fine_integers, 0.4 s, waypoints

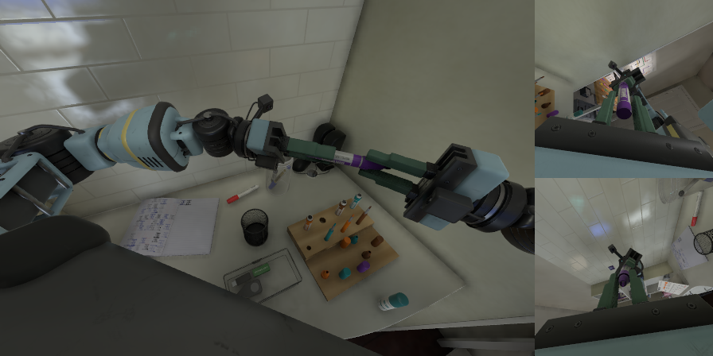R 433 -64 373, 25 97 -2, -11 0 -99, 20. L 433 7 373, 0 -100 1, -64 1 77, 29. Base. Head 19 48. Camera 184 25 570, 63 22 -74, 32 -95 0
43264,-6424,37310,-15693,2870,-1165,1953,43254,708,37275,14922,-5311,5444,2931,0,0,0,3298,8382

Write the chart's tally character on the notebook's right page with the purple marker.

43264,-6381,37330,-15692,2891,-1133,0,43225,721,37270,14918,-5314,5446,0,-20,15,-1,3273,8367
